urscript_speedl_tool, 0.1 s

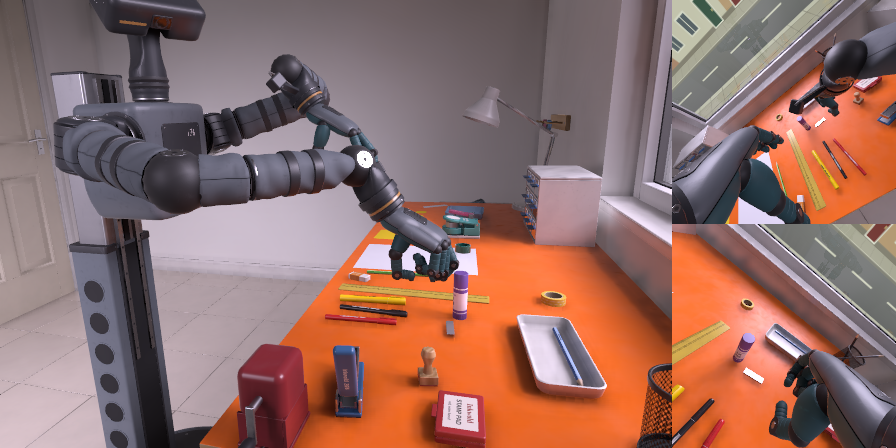R 132 271 677, 0 100 6, 98 1 -21, 11, tips 17 27 106, 18 63 107, 6 43 73, -10 40 65, -21 39 58. L 5 112 859, 0 100 0, -96 0 27, 96, tips 15 12 123, 21 -106 124, 4 -106 125, -13 -107 122, -28 -104 102. Camera 371, -1 24 97, 100 3 0

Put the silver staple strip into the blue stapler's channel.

speedl(in_tool([0.082, 0.112, 0.171, 0.00, 0.00, 0.00]), a=5) # right
rq_move(225) # right
set_thumb([0.003, -0.010, 0.017]) # right
set_index([-0.008, 0.037, 0.016]) # right
set_middle([0.000, -0.001, 0.014]) # right
set_ring([0.000, 0.000, 0.000]) # right
set_little([-0.002, -0.002, 0.013]) # right
speedl(in_tool([0.000, 0.000, 0.000, 0.00, 0.00, 0.00]), a=5) # left
rq_move(0) # left
set_thumb([0.000, 0.000, 0.000]) # left
set_index([0.000, 0.000, 0.000]) # left
set_middle([0.000, 0.000, 0.000]) # left
set_ring([0.000, 0.000, 0.000]) # left
set_little([0.000, 0.000, 0.000]) # left
